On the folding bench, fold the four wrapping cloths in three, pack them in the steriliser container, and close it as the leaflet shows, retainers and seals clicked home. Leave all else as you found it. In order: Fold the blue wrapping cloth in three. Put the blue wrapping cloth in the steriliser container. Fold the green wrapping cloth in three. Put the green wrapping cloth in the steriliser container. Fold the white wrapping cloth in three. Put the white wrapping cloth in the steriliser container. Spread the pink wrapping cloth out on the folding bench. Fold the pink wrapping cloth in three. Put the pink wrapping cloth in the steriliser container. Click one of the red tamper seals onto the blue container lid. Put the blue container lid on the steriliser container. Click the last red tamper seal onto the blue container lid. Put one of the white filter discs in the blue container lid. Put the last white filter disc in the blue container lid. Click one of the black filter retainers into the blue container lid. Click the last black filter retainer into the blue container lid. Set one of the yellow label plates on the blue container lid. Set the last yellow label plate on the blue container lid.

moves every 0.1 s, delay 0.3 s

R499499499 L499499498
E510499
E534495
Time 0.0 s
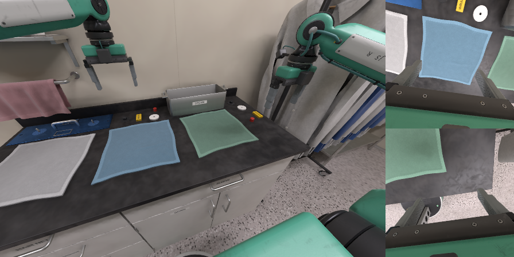C537 R579554362500600500594500533110e643531301 L431540370501600500594499533110e396502285 E481538

E568490
E599486
E620483
E624483
E610485
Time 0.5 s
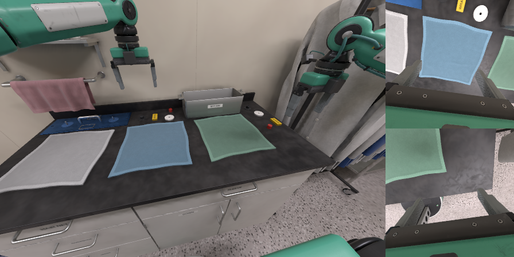C536 R606555340500600500599500511110e654531266 L464541382501600499599499511110e410502307 E494536

E580489
hold
hold
hold
hold
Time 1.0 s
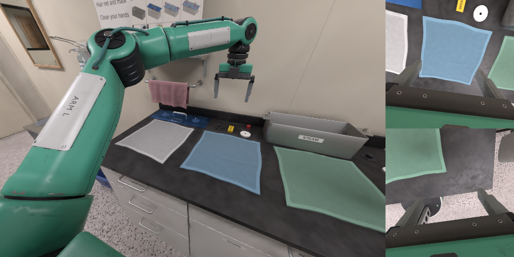C531 R646556271500600500591500459110e650532183 L544542379500600499591499459110e460503342 E525532

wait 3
E501493
E505471
E510439
E515408
E518392
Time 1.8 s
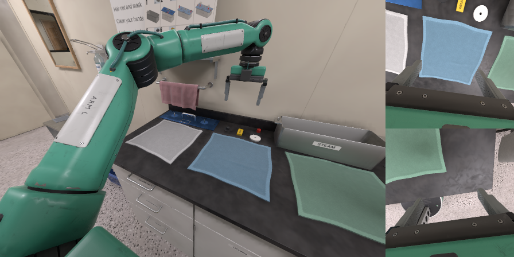C530 R647557267500600500590500457110e649533179 L548543378500600499590499457110e463504342 E526531

E517397
E513422
hold
hold
hold
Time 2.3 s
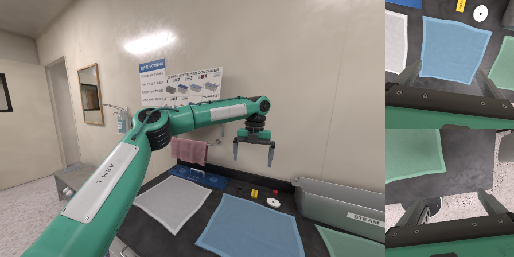C503 R649566254500600500586500450110e644542165 L559552372500600499586499450110e472513343 E530503

hold
hold
hold
hold
E494507
E475529
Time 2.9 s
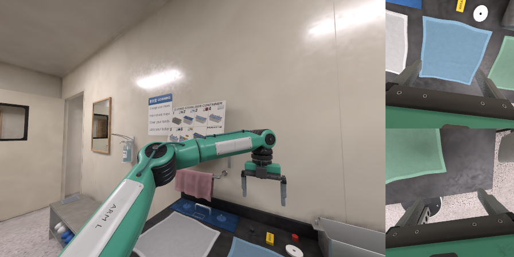C497 R650568251500600500586500448110e643544163 L562554371500600499586499448110e474515344 E531497

E448562
E421593
E406611
E407610
E425589
L499499499 E454555
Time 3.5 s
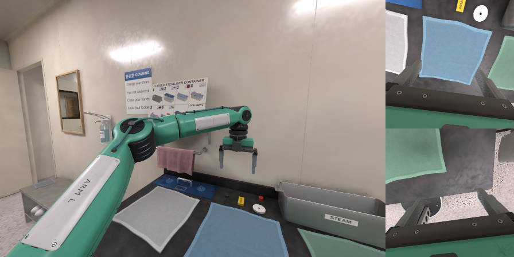C512 R641563284500600500595500469110e655539197 L528549381500600499595499469110e449510335 E518513

hold
hold
hold
hold
hold
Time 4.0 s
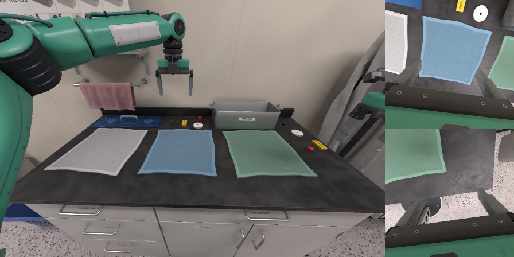C534 R617556328500600500600500500110e657532249 L480541385501600499600499500110e419503316 E500534

hold
E500503
E500522
E500552
E500581
E500596
E500589
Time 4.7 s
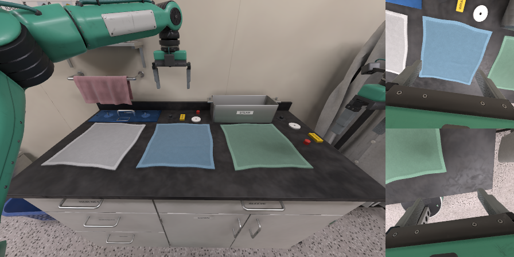C539 R617554329500600500600500501110e657530251 L479540385501600499600499501110e419501317 E500539

E500563
hold
hold
hold
hold
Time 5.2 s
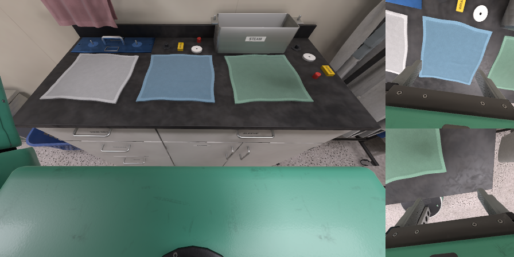C562 R617548335500600500600500501110e657524257 L479534391501600499600499501110e419496322 E500562

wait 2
E499499
E487494
E463481
E430465
E397448
E372436
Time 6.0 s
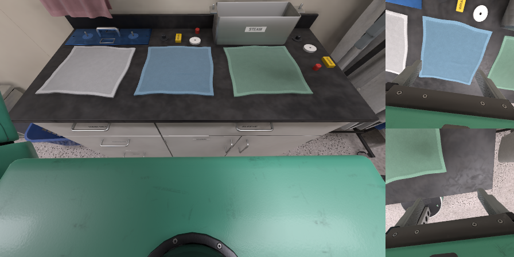C561 R611549341500600500600500506110e656524265 L471534390501600499600499506110e414496318 E497562

E357429
E357429
E369435
E393446
E426463
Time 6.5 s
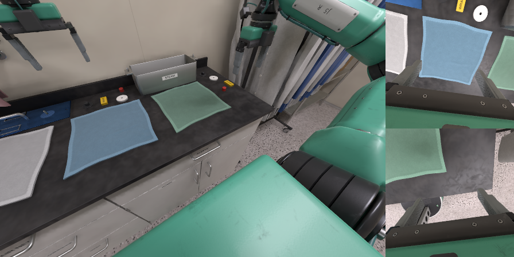C543 R527553383500600500576500565110e608529349 L386539337501600500576499565110e384500245 E460543

hold
hold
hold
hold
hold
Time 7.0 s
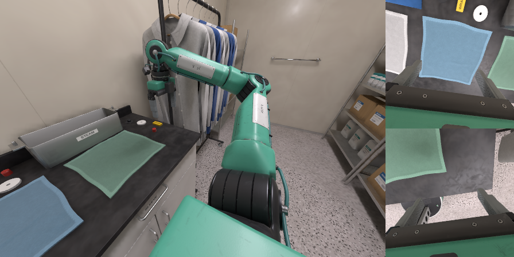C531 R468556379500600500545500589110e556532380 L355542283501600500545499589110e388504197 E437532

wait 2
E508501
E529504
E560509
E594515
E622519
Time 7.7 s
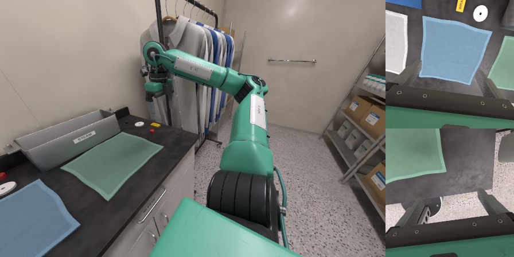C531 R472556380500600500548500588110e560532378 L357542287501600500548499588110e388503201 E439532

E639522
E644522
E636521
E615518
E584513
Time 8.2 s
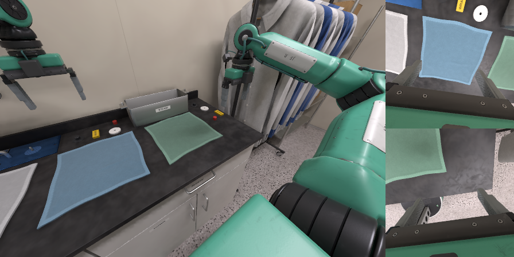C537 R564555370500600500590500544110e634531317 L416540361501600500590499544110e391502273 E475537

hold
hold
hold
hold
hold
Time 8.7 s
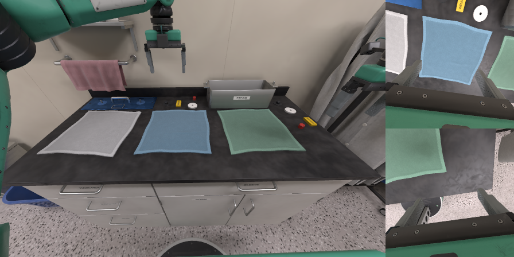C541 R616554331500600500600500502110e657529253 L477539386501600499600499502110e418501316 E499541

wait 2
R499498498
R499494498e500494501 L499495499e502497502
R499487499e500487501 L499488499e502490502
R499480499e499480501 L499480498e502483501
R499475499e499477502 L499475498e503480501
R499472499e499475502 L499472499e504478501
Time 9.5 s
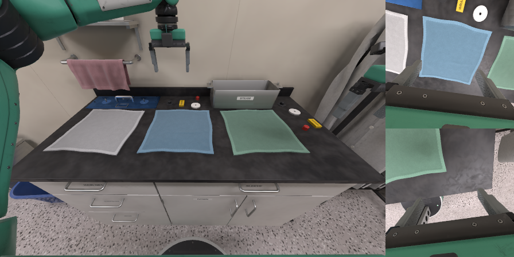C541 R616553330500600500600500501110e657529252 L479539386501600499600499501110e418501317 E500541

R499474499e499475502 L499474499e503479501
R499477499e499477501 L499477499e502480501
R499479498e500478501 L499479499e502481502
R499478498e500478501 L499478499e502480502
R499477499e499477501 L498478499e502479501
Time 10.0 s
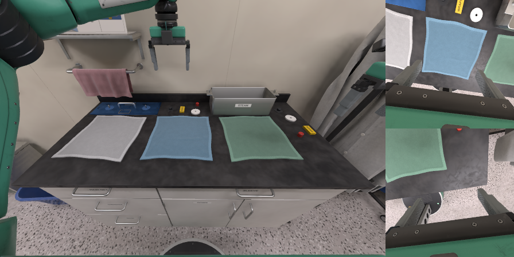C541 R616552330500600500600500501110e657529252 L479538386501600499600499501110e419500317 E500541

R499477499e499477501 L498478499e502480501
R499478499e499478501 L499479498e502481502
R499479499e500478501 L499479498e502481502
R499481499e500480501 L499482499e501481502
R498487498e500484501 L499487499e500485502
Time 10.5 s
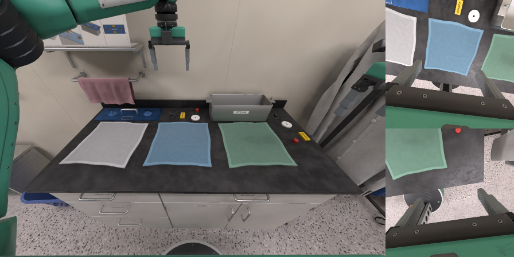C541 R616552330500600500600500501110e657529252 L479538386501600499600499501110e419500317 E500541

hold
R499498499
hold
hold
hold
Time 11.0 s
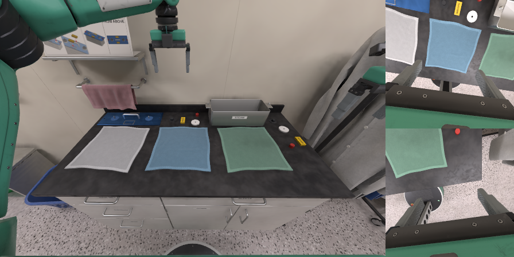C541 R616554330500600500600500501110e657530252 L479540386501600499600499501110e418501317 E500541

hold
R497499499
R493499500500500502500
R488499502500501504500
R483500503500501506500
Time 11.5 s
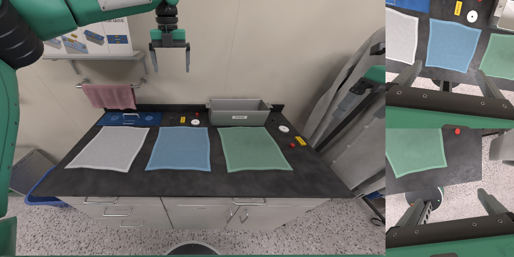C541 R616554330500600500600500501110e657530252 L479539386501600499600499501110e418501317 E500541

R478500503500501508500
R472500504500502511500
R467499505499503513500e496492507
R461498506498504515500e495489508
R456496506497505517500e495491510
